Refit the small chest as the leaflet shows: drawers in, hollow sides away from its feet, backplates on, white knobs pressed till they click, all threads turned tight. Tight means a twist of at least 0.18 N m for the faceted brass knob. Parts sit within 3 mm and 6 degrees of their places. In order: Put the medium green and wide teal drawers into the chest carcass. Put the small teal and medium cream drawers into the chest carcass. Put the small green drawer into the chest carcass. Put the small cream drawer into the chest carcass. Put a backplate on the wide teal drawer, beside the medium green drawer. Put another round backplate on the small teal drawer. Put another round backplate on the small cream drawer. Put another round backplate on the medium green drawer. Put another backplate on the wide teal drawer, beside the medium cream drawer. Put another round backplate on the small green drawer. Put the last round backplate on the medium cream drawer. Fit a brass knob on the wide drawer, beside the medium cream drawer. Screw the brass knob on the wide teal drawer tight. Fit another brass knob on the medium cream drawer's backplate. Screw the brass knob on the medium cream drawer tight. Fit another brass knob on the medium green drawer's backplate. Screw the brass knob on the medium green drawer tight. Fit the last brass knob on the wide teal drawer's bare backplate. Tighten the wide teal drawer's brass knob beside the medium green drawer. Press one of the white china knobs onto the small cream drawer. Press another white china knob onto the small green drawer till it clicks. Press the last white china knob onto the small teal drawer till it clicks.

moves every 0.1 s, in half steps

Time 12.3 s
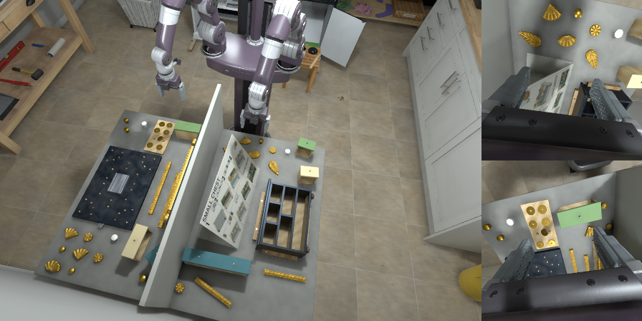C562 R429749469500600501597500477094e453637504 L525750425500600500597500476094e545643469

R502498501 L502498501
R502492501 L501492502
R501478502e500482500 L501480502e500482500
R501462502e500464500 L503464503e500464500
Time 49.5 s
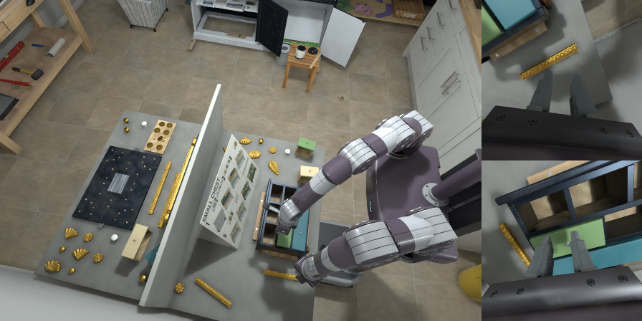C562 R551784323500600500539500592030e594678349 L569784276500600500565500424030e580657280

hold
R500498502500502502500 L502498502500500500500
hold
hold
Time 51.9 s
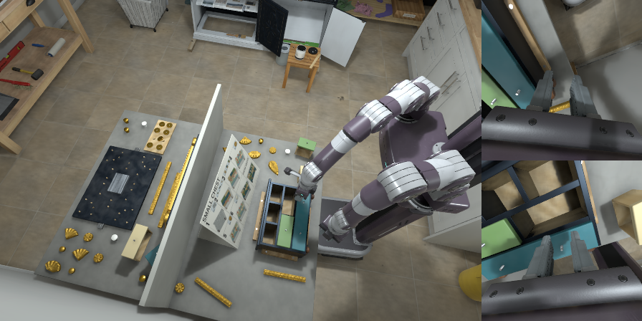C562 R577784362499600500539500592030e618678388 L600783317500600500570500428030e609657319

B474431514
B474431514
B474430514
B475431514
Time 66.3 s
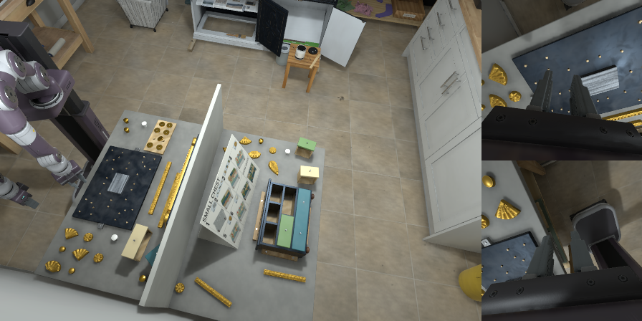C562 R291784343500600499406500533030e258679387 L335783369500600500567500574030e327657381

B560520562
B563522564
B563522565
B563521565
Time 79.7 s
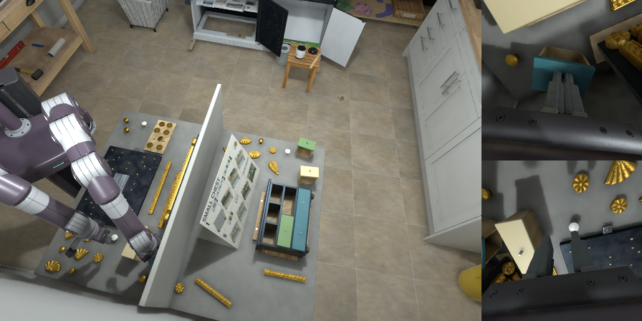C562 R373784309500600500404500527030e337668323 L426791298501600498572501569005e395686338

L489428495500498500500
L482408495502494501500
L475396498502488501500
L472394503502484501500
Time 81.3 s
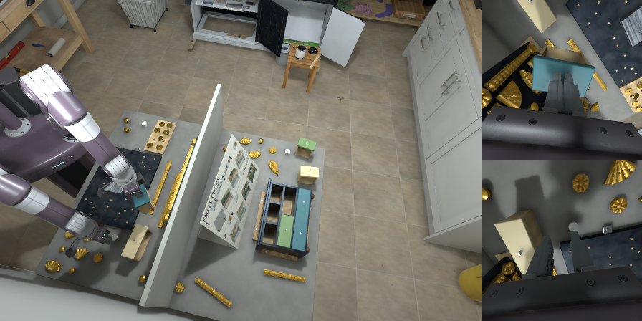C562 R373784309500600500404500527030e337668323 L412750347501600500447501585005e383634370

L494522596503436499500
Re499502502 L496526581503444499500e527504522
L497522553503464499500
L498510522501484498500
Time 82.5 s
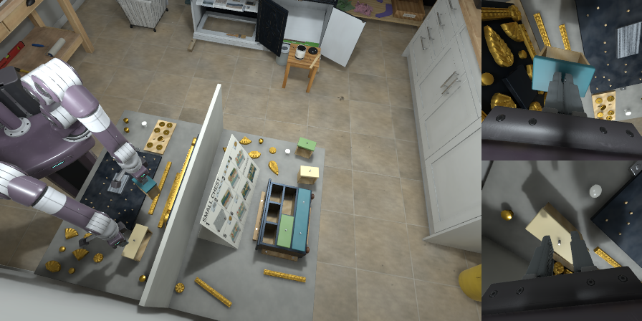C562 R394783309499600500443499582030e343678325 L412755362501600501422500563005e387634376

R555524521501576498500
R539530506499558497500
R520522498499532497500
R506508499501512498500
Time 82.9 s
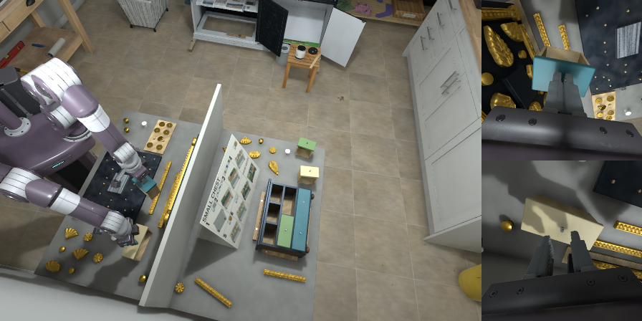C562 R401787311500600500475500597030e346690327 L412755362501600501422500563005e387634376

hold
hold
R487512501498498499492
R480526502
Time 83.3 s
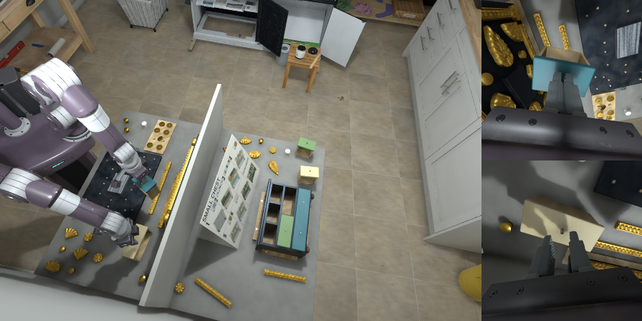C562 R400790311500600500475500597021e346691327 L411755362501600501422500563005e387634376

R483532501
R493530500
R497520501
hold
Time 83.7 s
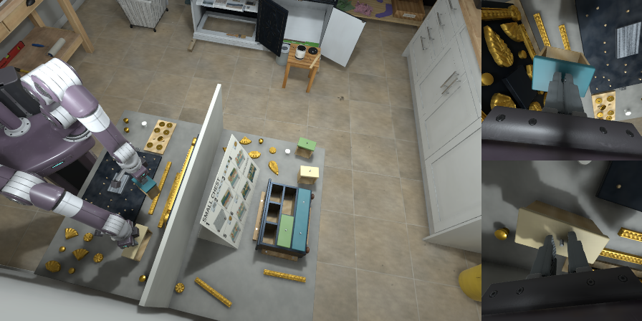C562 R399795311500600500475500597022e346695326 L412755362501600501422500563005e387634376

hold
hold
R496498502500500500478
hold
hold
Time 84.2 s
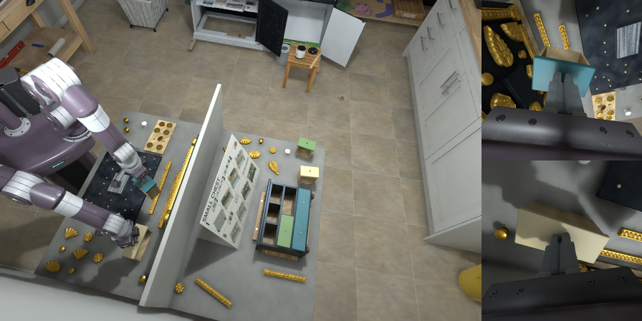C562 R399795311500600500475500597005e346695327 L411755362501600501422500563005e387634376

R496498500
R493484496500508500500 L499498502
R488458492500524500500 L503498502
R480432483501544498500 L504496500
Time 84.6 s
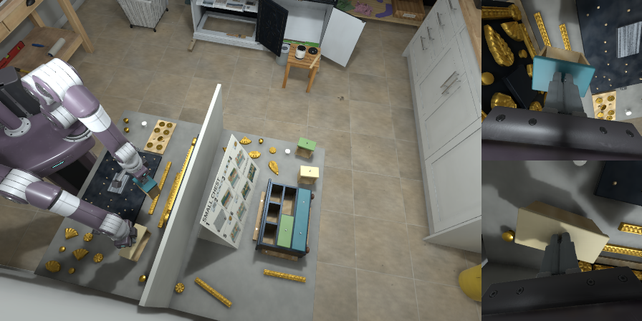C562 R398790310500600500486500599005e345691326 L412755362501600501422500563005e387634376

R469418473500564500500
R463414462500578500500 L497496501500500500500
R460416451500582500500
R457420444502582501500
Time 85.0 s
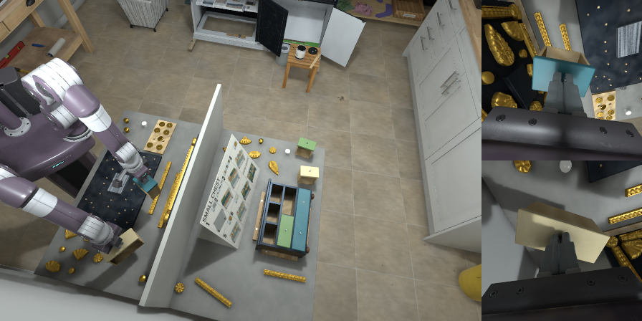C562 R391773301500600500540500592005e340673322 L413755362501600501422500563005e387634376

R458422443502580501500
R460424451502574501500
R464428463500568500500 L497498501
R472444480500552500500
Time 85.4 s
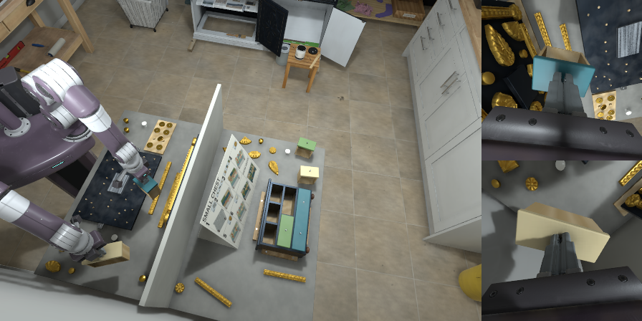C562 R384758292500600500580500560005e333661317 L413755362501600501422500563005e388634376

R485470493500526500500
hold
hold
hold
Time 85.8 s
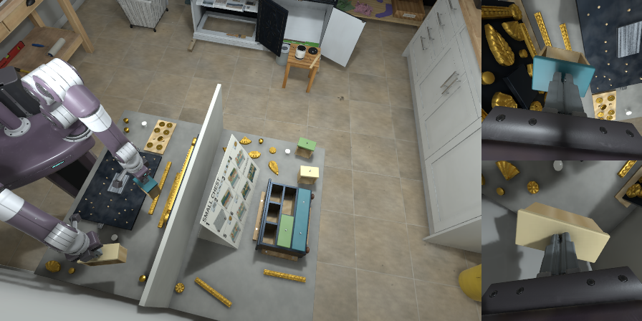C562 R383756291500600500584500555005e332659317 L413755362501600501422500563005e388634376

hold
hold
L494498501
hold
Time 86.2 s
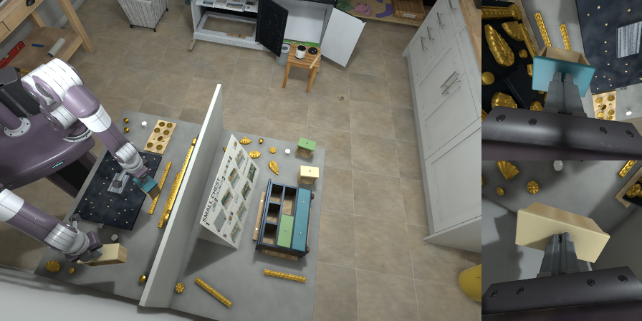C562 R383756291500600500584500555005e332658317 L412755362501600501422500563005e388634376

hold
hold
B497500501
B490501502
B480502503
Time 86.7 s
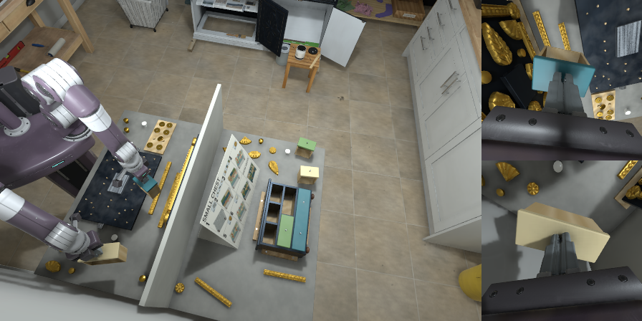C562 R382757293500600500584500555005e331658319 L412756363501600502422500562005e387634378

B469503505
B459503507
B451504509
B444505510
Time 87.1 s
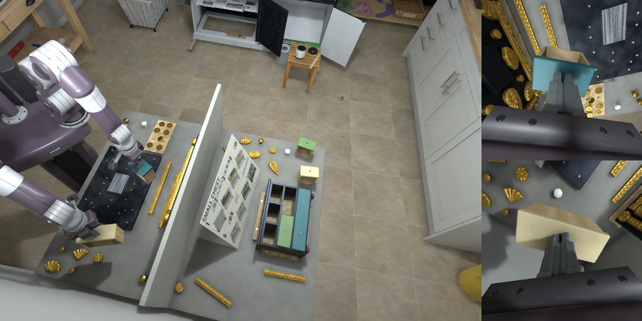C562 R375756312500600500582500557005e324658334 L403755383501600501420500561005e379634394

B438505511
B433505512
B430506513
B430506513
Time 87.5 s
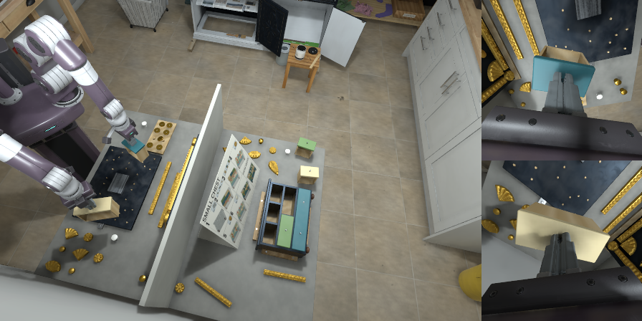C562 R364756339500600500580500560005e313658358 L390755411501600501418500558005e366634420

B431506512
B434505512
B438505511
B444505510
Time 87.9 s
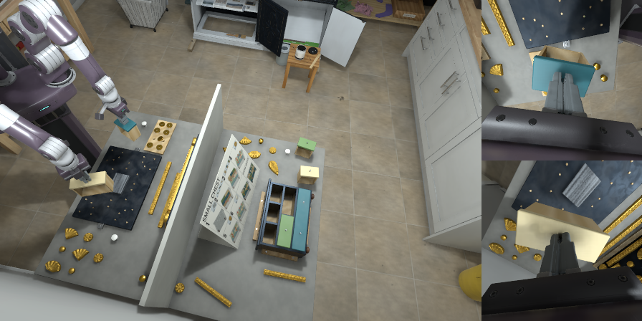C562 R352756365500600500578500562005e301659383 L375755438501600501416500555005e351634446

B452504509
B460503507
B470503505
L499498494 B480502503
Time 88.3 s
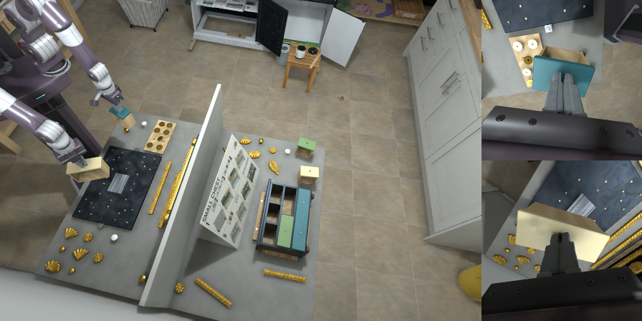C562 R345756380500600500577500564005e292659398 L366755453501600501415500553005e341634463

B491501502
B495504501
B491510501
B482519501
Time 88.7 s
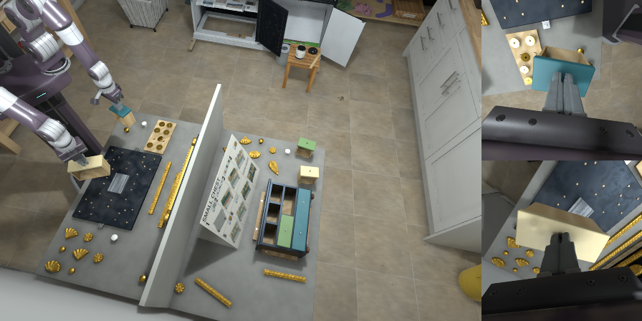C562 R346757382500600501577499564005e292659403 L367755456501600502415499553005e340634468

B473527502
B465534503
B459539504
B455543505
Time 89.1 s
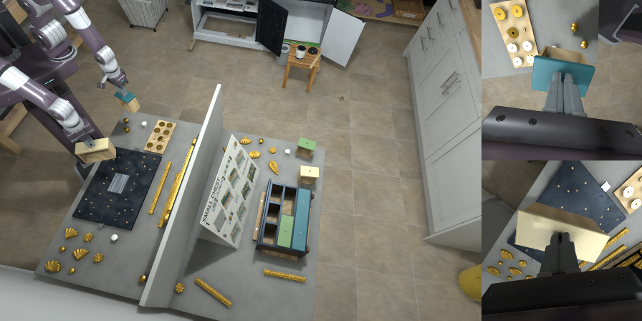C562 R347756407500600500576500565005e293658422 L368755480501600501415500552005e341634488

B452547505
B451548504
B452547504
B454546505
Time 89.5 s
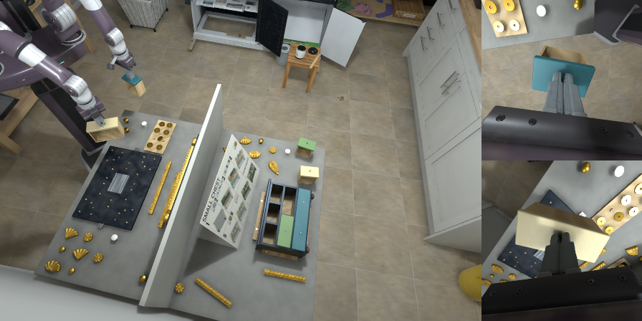C562 R351756436500600500575500566005e296659451 L370755510501600501414500551005e343634516

B457543505
B461538504
B467532503
B474525502
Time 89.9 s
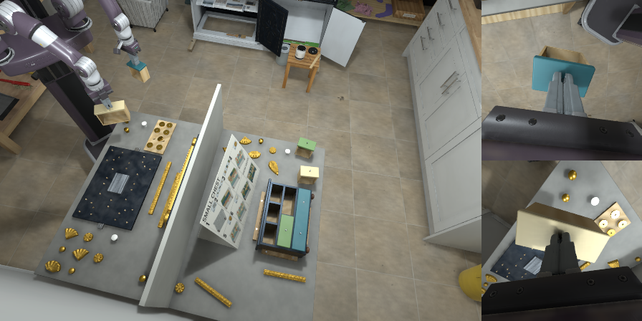C562 R353756459500600500575500567005e298659474 L371755533501600501414500550005e344634541

B482517501
B491509501
B498505500
B502508500
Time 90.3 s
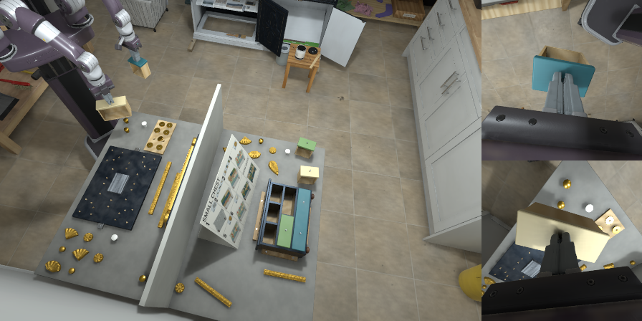C562 R353756464500600500574500567005e299658481 L372755538501600501413500550005e345634548

B504516499
B506526499
R504496511499500502500 B507534499
B508542499
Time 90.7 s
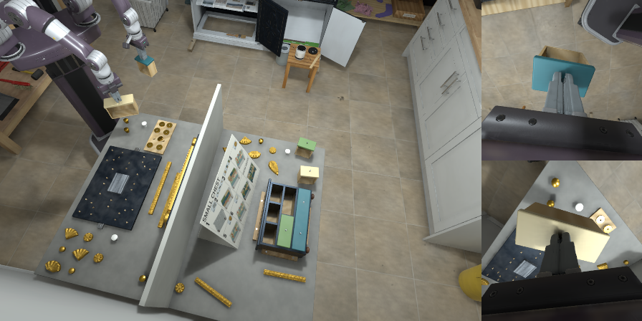C562 R363756469500600500575500567005e307659486 L382755543501600501414500550005e354634553

B509548498
B511554498
B512558498
R498498499 B513562498
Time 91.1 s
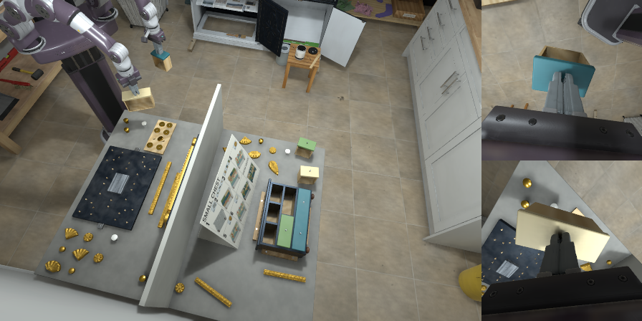C562 R383756480500600500575500566005e326659498 L402755554501600501414500551005e373634564

B513565497
B514567497
B514568497
B514567498
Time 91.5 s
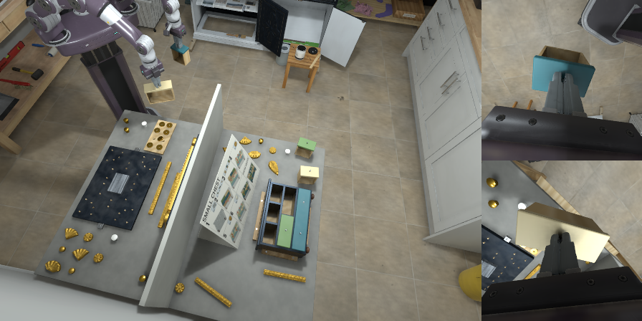C562 R407756494500600500576500565005e350659511 L427755568501600501414500551005e397634577

B513565498
B512563498
B512559498
B511553498
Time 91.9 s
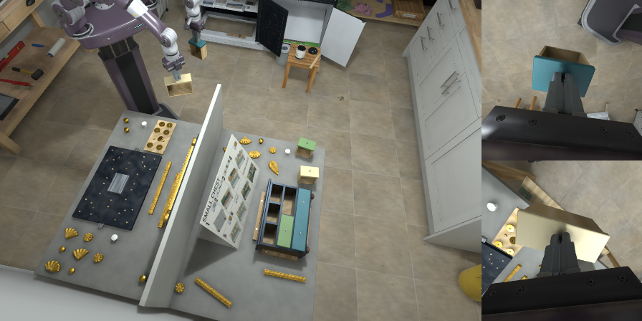C562 R430756507500600500576500565005e373658525 L450755581501600501415500552005e421634590

B510547498
B508540498
B507533499
B505526499
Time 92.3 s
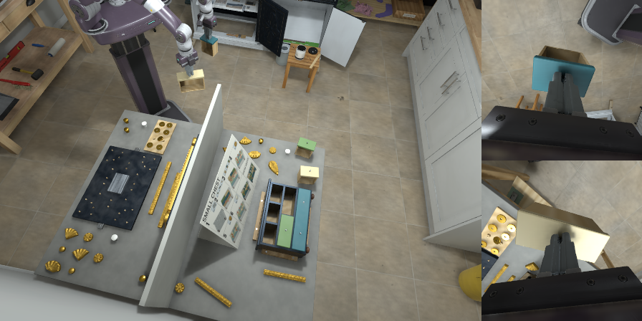C562 R444756514500600500576500565005e388658533 L465755588501600501415500552005e436634598

B503518500
B501509500
B503504500
B507506500
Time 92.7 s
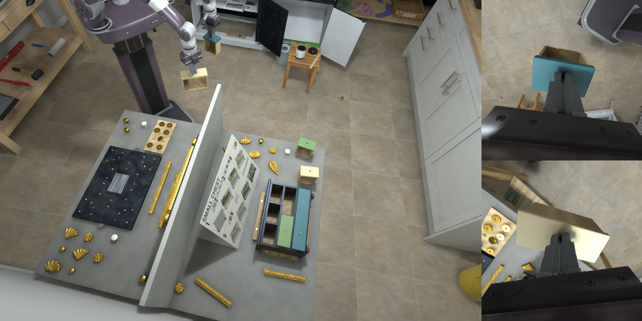C562 R447756516500600500576500565005e393658535 L468755590501600501415500552005e441634601

B514513500
B521521500
B528528501
B534534501
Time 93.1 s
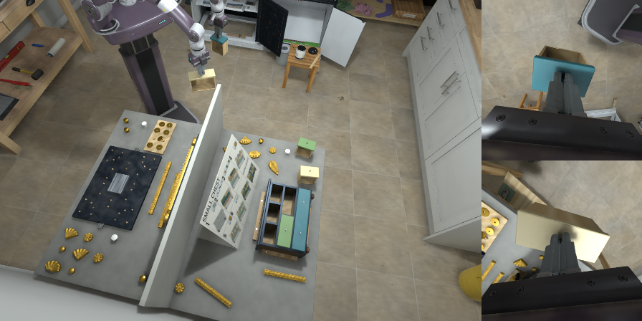C562 R460756515500600500576500565005e405659534 L481755589501600501415500552005e452634600

B539538501
B543542501
B546546502
B549548501
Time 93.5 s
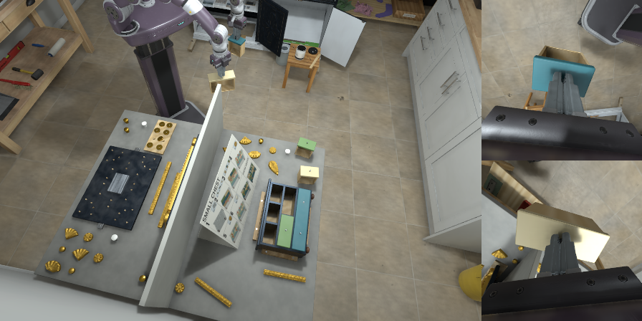C562 R487756513500600500576500565005e430659533 L507755587501600501414500552005e477634598

B551550501
B551550502
B550550502
B549549501
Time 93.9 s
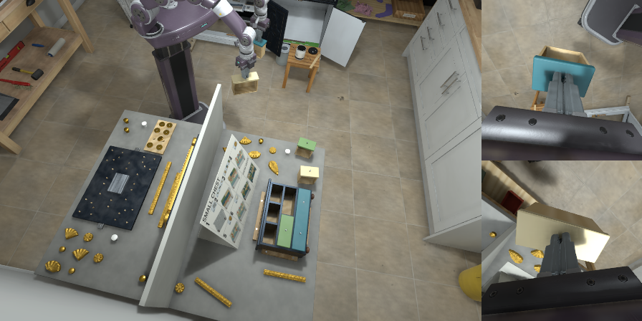C562 R517756511500600500576500565005e460659531 L537755585501600501414500552005e507634596

B547547501
B544543501
B540539501
B534534501
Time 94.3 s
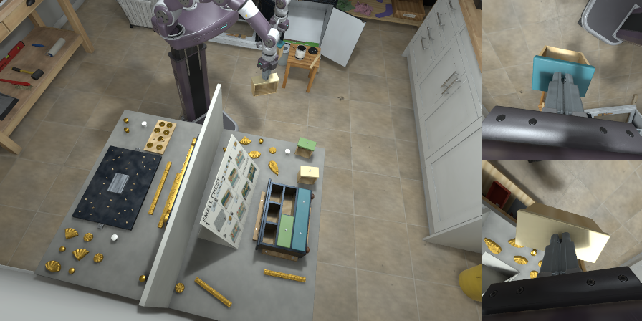C562 R543757510499600500575500566005e486658529 L563755584501600501414500551005e533634594

B529528501
B523522501
B516516501
B509509500
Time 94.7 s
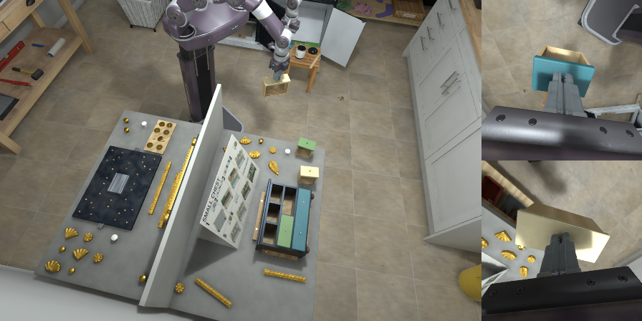C562 R555756509500600500575500566005e500658528 L575755583501600501414500551005e546634594

B505504499
B508506498
B517512497
B528520495
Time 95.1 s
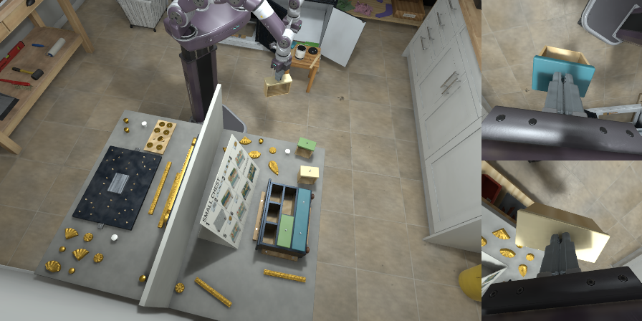C562 R558755507501600500576500565005e505658527 L578754581502600501414501552005e552634592

B537527493
B544532492
B550536491
B553538490
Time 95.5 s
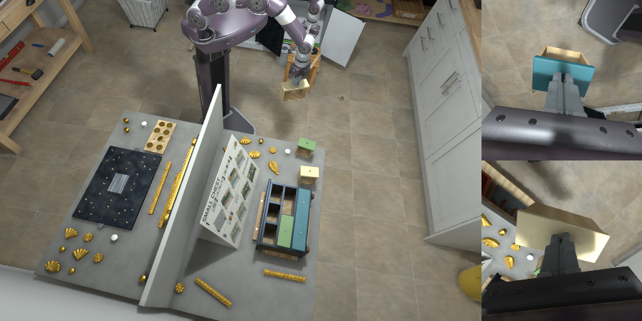C562 R581756499500600500577500563005e525659521 L603755573501600501416500554005e573634585

B554539489
B554538489
B551536490
B546533491
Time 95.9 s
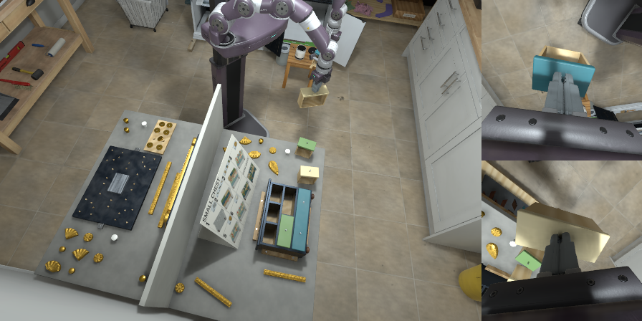C562 R605757489500600500579500561005e549659512 L629755562501600501417500556005e600634575

B540529493
B532523494
B523516496
B512509498
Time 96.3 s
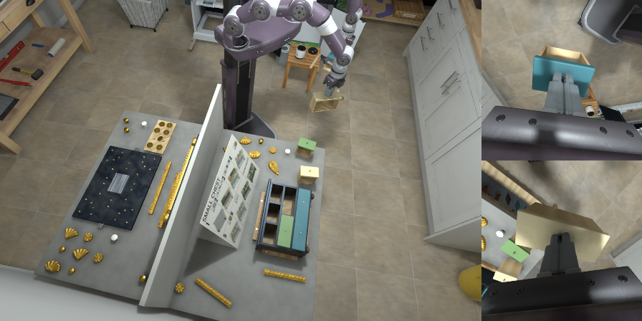C562 R618757484499600500580500560005e564658507 L643756556501600501418500558005e616634569

B506503498
B508500494
B518499488
B529500481
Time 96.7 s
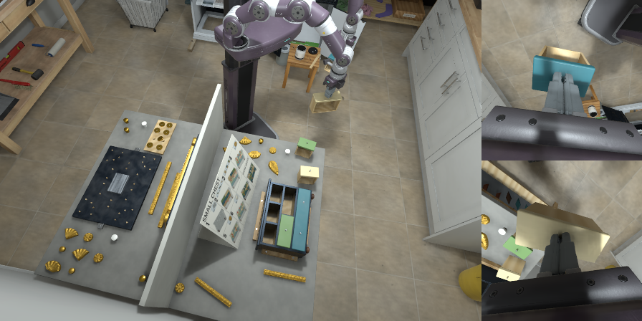C562 R617755481500600499581500558005e566658503 L643754553501600501419501559005e619634564

B538500475
B546500470
B552499466
B557499462
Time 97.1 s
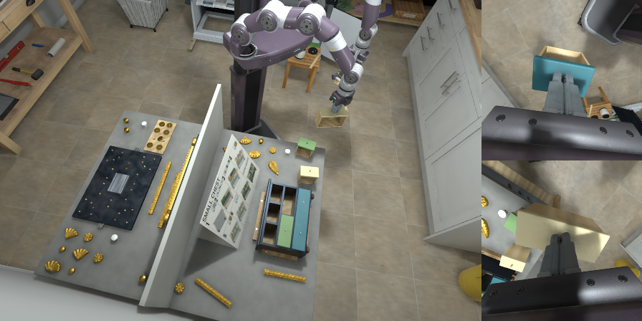C562 R621756454499600500586500550005e571659486 L655755523501600501425500567005e629634542

B561499459
B562499459
B562499459
B559499461
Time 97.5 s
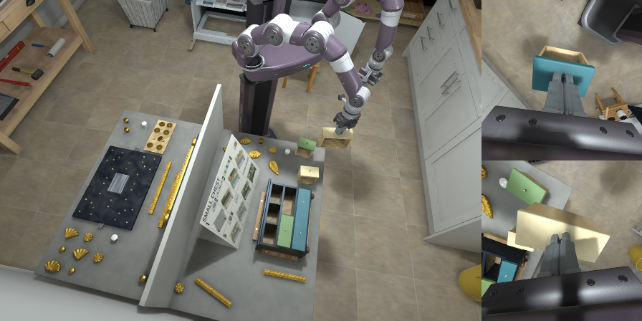C562 R621756422500600500592500539005e575659460 L662755487501600501434500575005e639634509

B556499463
B551499466
B545499470
B536500476
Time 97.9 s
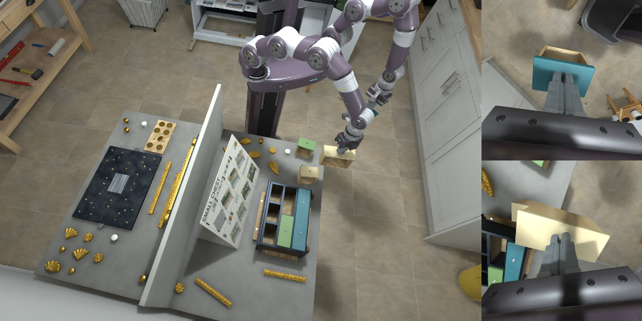C562 R617756398500600500595500531005e575658439 L665755458501600501441500581005e644634481

B526500482
B517500489
hold
hold
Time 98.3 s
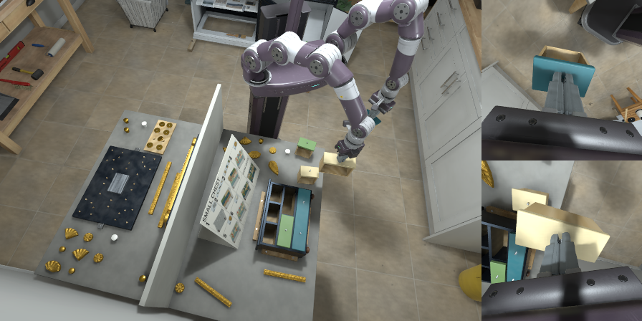C562 R616756391500600500596500528005e575658431 L665755450501600501443500582005e645634471

hold
R479482492500514500500 B501500500
R461472475500532500500
R439482458501552498500
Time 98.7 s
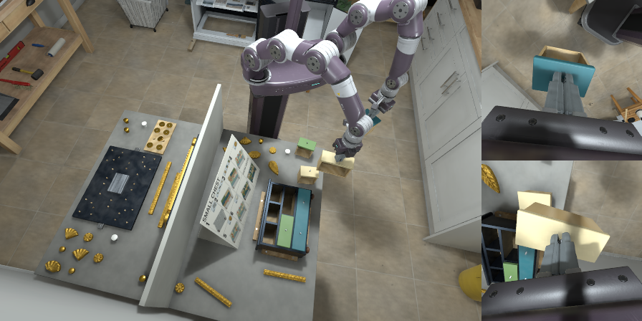C562 R611753388500600500599500513005e573656430 L665755450501600501443500582005e645634471

R421502449500566500500
R411510448500572500500
R409510447500574500500
R412510444500574500500
